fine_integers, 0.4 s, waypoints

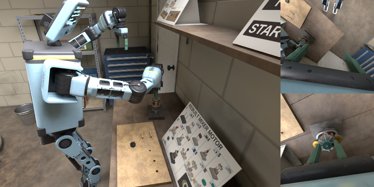R 571 -208 980, -1 -1 -100, 54 84 -1, 40. L 432 11 1316, 0 0 -100, 0 100 0, 110. Base. Camera -54 -992 1547, 46 74 -48, 84 -54 -2
57097,-20825,98015,-8852,-30050,151,3972,43177,1101,131644,3,-31384,-3,11000,0,0,0

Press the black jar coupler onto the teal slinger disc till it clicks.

57109,-20844,98044,-8858,-30051,137,4438,43165,1099,131696,2,-31392,-4,11000,-1,0,-1
